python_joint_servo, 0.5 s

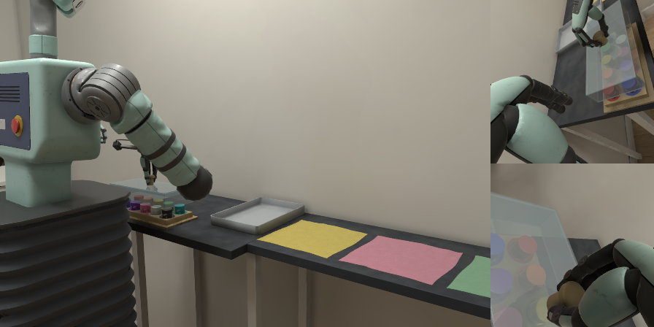R joints 41 17 -55 122 57 -113 78, 350 49 122, 0 0 -100, 79 62 0, 14, tips 14 24 104, 19 50 105, 3 51 105. L joints 3 48 29 137 133 -126 27, 301 312 233, 0 0 -100, -58 82 0, 81, tips 13 10 103, 18 -89 104, 3 -90 105. Torso joints 285. Base. Camera -512 -1113 429, 74 65 -18, 66 -75 -2
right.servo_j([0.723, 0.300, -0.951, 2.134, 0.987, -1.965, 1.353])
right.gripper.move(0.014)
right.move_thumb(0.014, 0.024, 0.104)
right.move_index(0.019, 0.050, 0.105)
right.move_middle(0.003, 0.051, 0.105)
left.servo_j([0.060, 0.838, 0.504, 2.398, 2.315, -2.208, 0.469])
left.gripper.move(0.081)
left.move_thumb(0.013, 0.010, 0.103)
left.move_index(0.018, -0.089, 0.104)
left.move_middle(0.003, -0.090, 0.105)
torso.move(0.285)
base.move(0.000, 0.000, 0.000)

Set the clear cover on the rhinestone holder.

right.servo_j([0.707, 0.310, -0.975, 2.120, 0.920, -1.899, 1.321])
right.gripper.move(0.000)
right.move_thumb(0.016, 0.044, 0.097)
right.move_index(0.017, 0.037, 0.099)
right.move_middle(0.004, 0.045, 0.103)
